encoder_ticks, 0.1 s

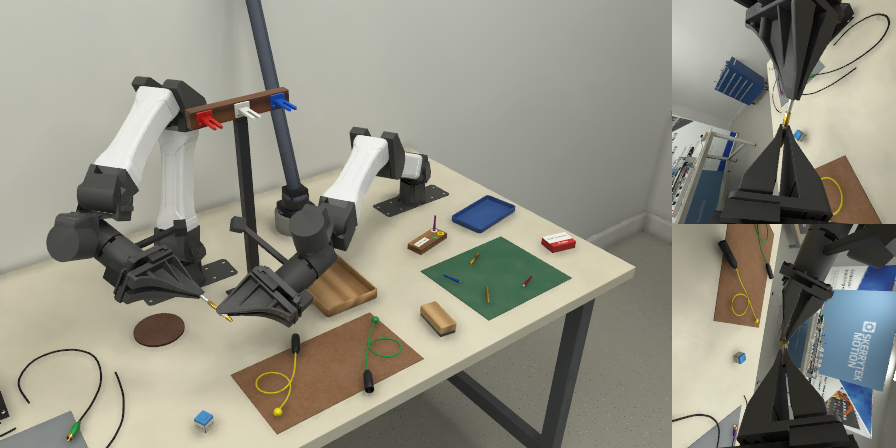R joints -52 -15 131 36 26 18, 323 -381 169, 84 39 -38, 25 35 90, 4. L joints 57 64 42 5 68 109, 366 -355 151, 16 -93 -33, -50 21 -84, 6. Camera 1185 -688 824, -71 48 -51, 56 83 -1
1452,1875,3536,2460,2341,2255,4,2695,2771,2527,2105,2822,3290,6

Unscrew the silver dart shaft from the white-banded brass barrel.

1475,1831,3531,2460,2359,2020,0,2695,2771,2527,2105,2819,3287,0
